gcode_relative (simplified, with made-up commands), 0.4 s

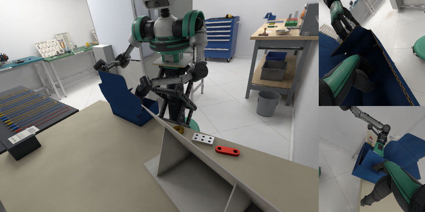R 462 -144 889, 5 21 -98, 29 93 22, 96, tips 15 -12 123, 21 105 124, 4 106 125, -13 107 122, -28 104 102. L 508 40 818, 10 1 -99, 2 100 1, 33, tips 15 -17 125, 21 -65 125, 4 -66 125, -13 -66 121, -28 -69 109. Base. Camera 1091 648 1333, -69 -52 -51, -54 83 -11

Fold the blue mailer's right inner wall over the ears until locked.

T1 M100 (middle) 0.1 1.2 -0.1
T2 G91 G1 X0.0 Y0.0 Z0.0 A0.0 B0.0 C0.0 S30.4
T2 M100 (thumb) -0.8 -8.3 -0.1
T2 M100 (index) -0.4 -1.1 0.6
